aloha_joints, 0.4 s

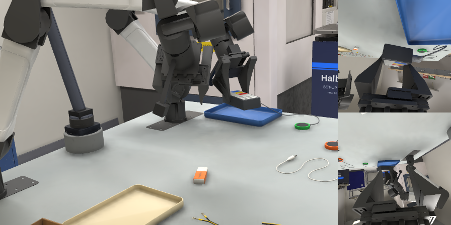R joints 41 26 71 71 45 -70, 314 44 153, -35 63 -70, -89 -46 3, 66. L joints -32 -38 144 49 53 -53, 256 337 84, 61 -32 -72, 48 88 1, 52. Camera 911 -679 392, -64 72 -27, 76 65 -7
[-0.566, -0.656, 2.507, 0.851, 0.927, -0.920, 0.69, 0.723, 0.449, 1.231, 1.247, 0.793, -1.223, 0.87]

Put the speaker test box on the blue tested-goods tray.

[-1.087, -0.582, 2.492, 1.070, 0.832, -1.335, 0.56, 0.723, 0.449, 1.230, 1.247, 0.793, -1.223, 0.87]
